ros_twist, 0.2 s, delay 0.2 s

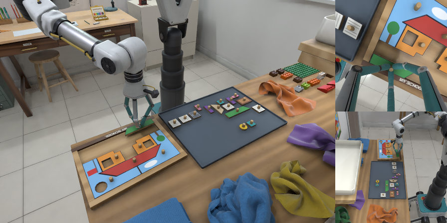R 371 -390 762, 0 -1 -100, -3 -100 1, 6, tips 0 -9 198, 8 5 199, -9 5 199. Base. Camera 912 -582 1288, -66 39 -64, 52 86 -1

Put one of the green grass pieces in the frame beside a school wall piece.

twist: {linear: {x: -0.006, y: 0.005, z: -0.016}, angular: {x: 0.00, y: 0.00, z: 0.00}}
gripper: {position: 0.004}
thumb: {thumb_x: 0.000, thumb_y: 0.000, thumb_z: 0.000}
index: {index_x: 0.000, index_y: 0.000, index_z: 0.000}
middle: {middle_x: 0.000, middle_y: 0.000, middle_z: 0.000}
cmd_vel: {linear: {x: 0.000, y: 0.000}, angular: {z: 0.00}}
